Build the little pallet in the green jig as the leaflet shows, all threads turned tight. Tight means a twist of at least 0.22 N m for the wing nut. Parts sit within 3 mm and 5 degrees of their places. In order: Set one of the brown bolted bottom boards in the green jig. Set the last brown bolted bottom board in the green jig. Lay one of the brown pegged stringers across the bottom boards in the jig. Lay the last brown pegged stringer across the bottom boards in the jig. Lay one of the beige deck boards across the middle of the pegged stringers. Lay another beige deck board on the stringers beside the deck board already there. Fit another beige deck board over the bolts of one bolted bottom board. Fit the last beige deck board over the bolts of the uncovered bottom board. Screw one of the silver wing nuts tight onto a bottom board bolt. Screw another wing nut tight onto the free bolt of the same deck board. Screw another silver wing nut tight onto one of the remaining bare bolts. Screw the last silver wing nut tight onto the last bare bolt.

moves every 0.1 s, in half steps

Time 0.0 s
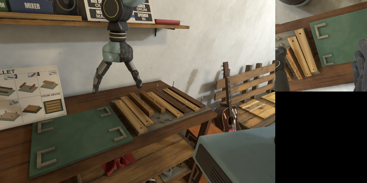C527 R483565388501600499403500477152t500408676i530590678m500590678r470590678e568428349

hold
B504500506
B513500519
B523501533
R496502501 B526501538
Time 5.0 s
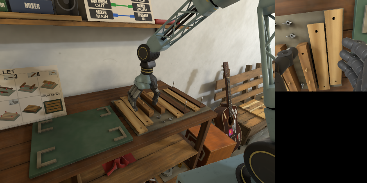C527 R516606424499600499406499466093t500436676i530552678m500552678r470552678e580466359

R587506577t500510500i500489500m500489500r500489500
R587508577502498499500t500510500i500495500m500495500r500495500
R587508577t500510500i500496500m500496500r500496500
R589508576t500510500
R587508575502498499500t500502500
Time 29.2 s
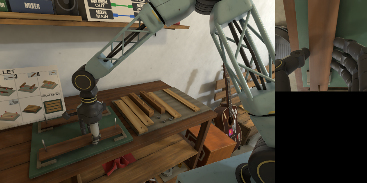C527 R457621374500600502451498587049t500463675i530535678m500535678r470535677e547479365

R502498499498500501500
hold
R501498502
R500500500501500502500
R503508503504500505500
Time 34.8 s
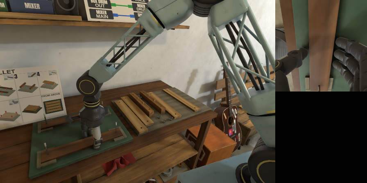C527 R458627375497600500451498587060t500457675i530540678m500541678r470541678e547481367

R503492501500498500500
R506476504500496500500
R521458516500488500500t500502501i500496500m500497500r500497500
R544448533500476500500t500506501i500495500m500495500r500493500e560474508
R562444548500466500500t500510501i500495500m500495500r500490500e577470513
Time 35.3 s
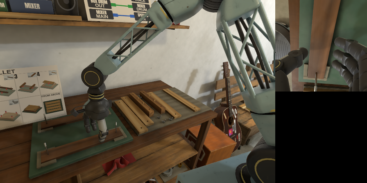C527 R464618379497600500441498580055t500459676i530537678m500537678r470537678e554477367

R569440556500462500500t500504501i500495500m500495500r500495500e583470506
R572442557501460497500t500505500i500495500m500495500r500496500e581472500
R572446559501458497500t500506499i500496499r500497500e577476500
R573454565501458497500t500519495i500491498m500491498r500490498
R571464572499460498500t500502500i500499500m500499500r500499500
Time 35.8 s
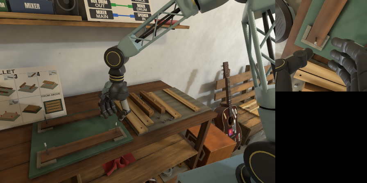C527 R482605394497600500416498554033t500473674i530528677m500529677r470528677e574470367

R568474577499460498500
R567484586499458498500
R569492590501458497500
R568498594502458499500
R565504598502460499500e548518544
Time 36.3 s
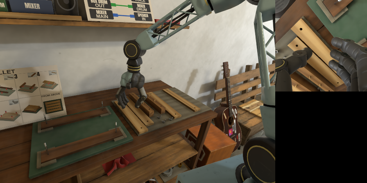C527 R499602417497600499402498520041t500467676i530531678m500531678r470531678e587470372

R564510600502460499500
R562516601501460497500
R560518602502460499500
R560522602502462499500
R560522602502462499500
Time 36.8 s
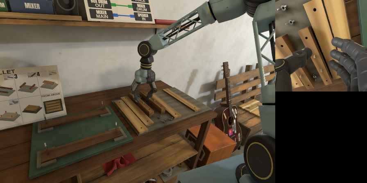C527 R515606442498600498401498485041t500467676i530531678m500531678r470531678e599478386

R558522602502462499500e530536549
R558522602504462499500e522532543
R556522597504464499500e512526534
R554520589502468499500e506526530
R540520570502474499500
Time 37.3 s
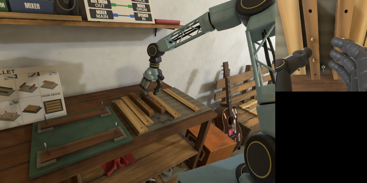C527 R529611467498600498411498455041t500467676i530531678m500531678r470531678e604487397

R524526542502484499500
R511524517
R501512504502498499500
hold
hold
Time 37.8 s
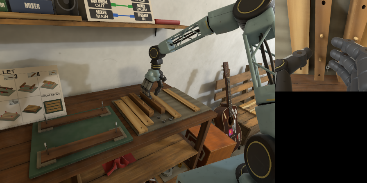C527 R531615471499600499413498450041t500467676i530531678m500531678r470531678e605490401

hold
R500512500
R499526498
R499532498
R499530498
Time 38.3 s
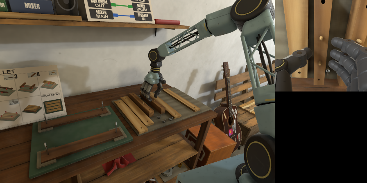C527 R531620470499600499413498451041t500467676i530531678m500531678r470531678e605492403

R500524500
R500520500
R500512500
hold
hold
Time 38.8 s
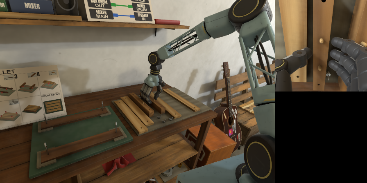C527 R531623470499600499413498451041t500467676i530531678m500531678r470531678e604493404

hold
Rt500501500i500498500m500499500r500499500
Rt500505500i500495500m500495500r500496500
hold
Rt500504500i500495500m500495500r500496500
Rt500499500i500495500m500495500r500496500
Ri500499500m500495500r500496500
Rt500499500i500501500m500501500r500496500
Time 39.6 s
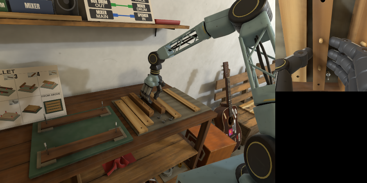C527 R530623470499600499413498451032t500469676i530525678m500524678r470525678e604493404

Rt500501500i500499500m500499500r500501500
Rt500513496i500493498m500494498r500496498
Rt500525491i500486496m500487496r500489496
R500496500t500532486i500482494m500483494r500484495
R499480498t500530487m500483494r500484495
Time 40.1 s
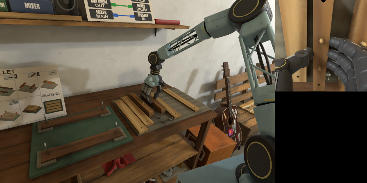C527 R531623470499600499413498451028t500473675i530524678m500524678r470524677e604493404

R494460496i500482494m500482494r500483495
R477440485
R456428473
R439422460
R430422453
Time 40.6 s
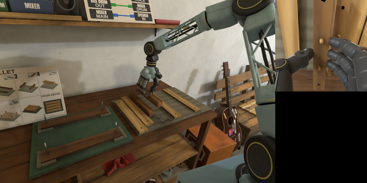C527 R521607464499600499413498451028t500473675i530523678m500524678r470524678e601487398

R423432445
R417444441e465480474
R413458436e463486481
R410468433
R406478430
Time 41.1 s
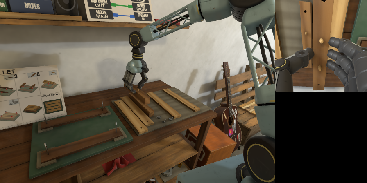C527 R499595449499600499413499451028t500473675i530523678m500524678r470524678e591482391

R406482430
R408486429
R408490429
R408494427
R408496429
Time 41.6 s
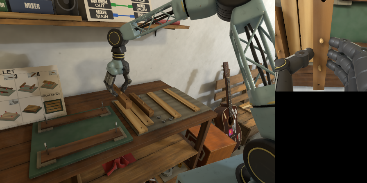C527 R476593430499600499413499451028t500473675i530523678m500524678r470524678e577482388

R408498429e445514496
R408500427e442518498
R408502427499500503500e439518497
R408500427e435518492
R408502429e433522490
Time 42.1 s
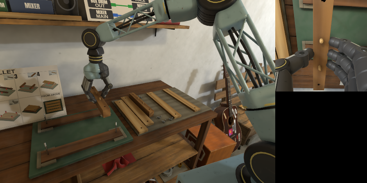C527 R452593412499600499413499451028t500473675i530523678m500524678r470524678e561486386

R408504427e429524487
R408502427e429526485
R408502427e426528484
R408502427e427532480
R408504427e425534476
